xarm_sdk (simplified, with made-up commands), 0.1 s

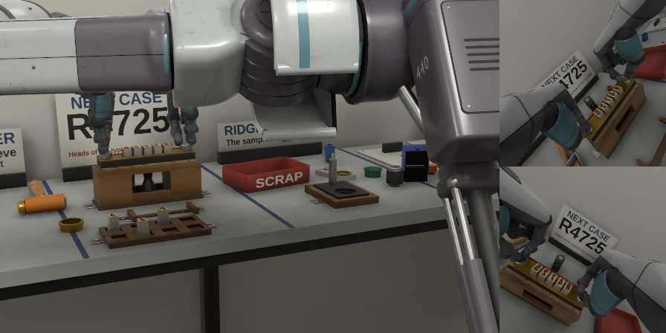R 675 298 925, 1 3 -100, 97 25 2, 0, tips 8 53 148, 30 68 153, 9 56 79. L 638 465 927, 5 1 -100, -99 17 -5, 0, tips 27 -50 150, 24 -71 153, 9 -55 79. Base. Camera -849 399 1240, 96 -15 -24, -16 -99 -1
right.set_servo_cartesian([675.0, 298.4, 925.2, 179.0, -1.6, 104.3])
right.set_gripper_position(0)
right.move_thumb(7.6, 52.7, 147.5)
right.move_index(29.6, 68.2, 153.1)
right.move_middle(9.0, 55.8, 79.4)
left.set_servo_cartesian([637.6, 465.3, 926.8, -177.3, 0.8, -99.5])
left.set_gripper_position(0)
left.move_thumb(26.8, -50.3, 150.0)
left.move_index(24.3, -71.0, 153.5)
left.move_middle(8.7, -55.0, 78.9)
base.move(0.0, 0.0, 0.0)

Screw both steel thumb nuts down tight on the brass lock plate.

right.set_servo_cartesian([675.7, 284.9, 909.4, 180.6, 0.1, 103.0])
right.move_thumb(24.7, 72.9, 139.3)
right.move_index(29.5, 42.3, 139.9)
right.move_middle(9.0, 56.0, 80.0)
left.set_servo_cartesian([633.9, 452.9, 910.0, -179.2, -0.3, -101.4])
left.move_thumb(25.5, -73.2, 139.0)
left.move_index(30.2, -44.1, 140.8)
left.move_middle(8.7, -55.0, 78.7)
base.move(0.0, 0.1, 0.0)
